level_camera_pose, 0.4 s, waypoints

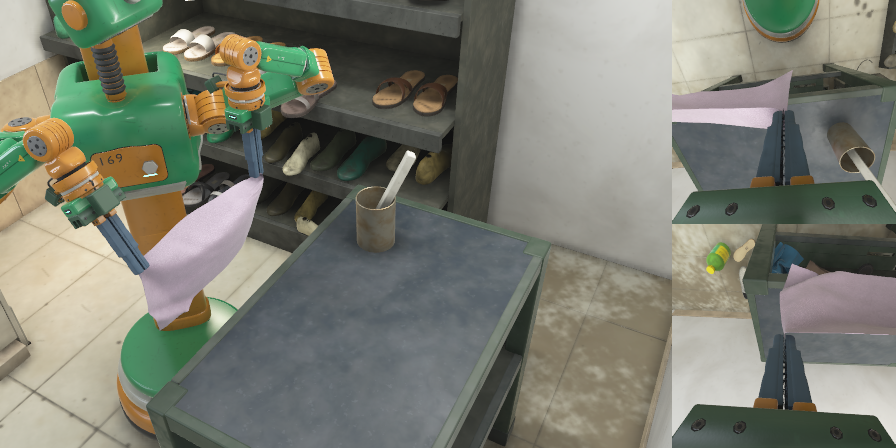R -338 668 763, 44 86 -26, 54 -3 84, 1. L -177 666 1021, 0 100 -3, 54 3 84, 2. Camera 877, -3 62 79, 100 4 0
R416667441544586474554497584001 L456667505500600497554503584002

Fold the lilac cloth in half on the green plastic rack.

R420675438547583469555500584000 L460677502500600497554503584000
